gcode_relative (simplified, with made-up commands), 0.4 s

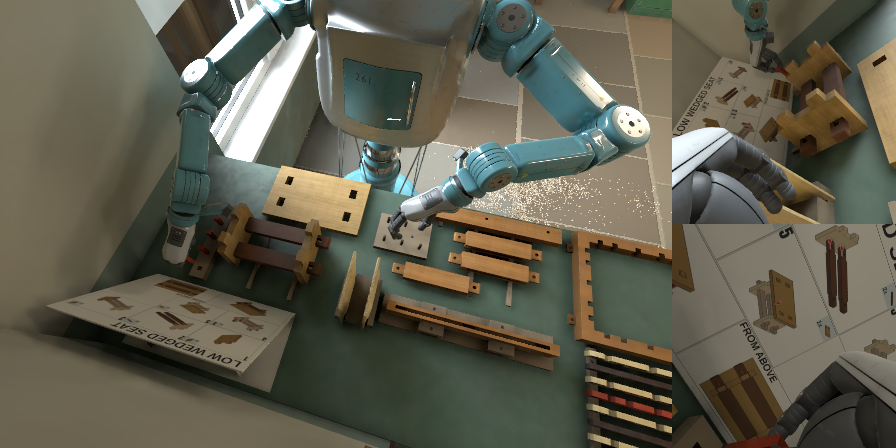R 679 -343 121, 3 -38 -92, 100 7 0, 0, tips 15 38 124, 17 57 125, 6 44 65. L 459 174 193, 14 -3 -99, -55 83 -10, 43, tips 15 -18 124, 21 -75 125, 4 -75 125. Base. Camera 798 152 860, -40 -19 -90, -34 94 -5

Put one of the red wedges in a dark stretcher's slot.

T1 G91 G1 X-3.1 Y25.2 Z14.6
T1 M100 (thumb) 0.1 -2.9 1.7
T1 M100 (index) -1.2 2.5 1.9
T1 M100 (middle) 0.1 1.1 -0.2
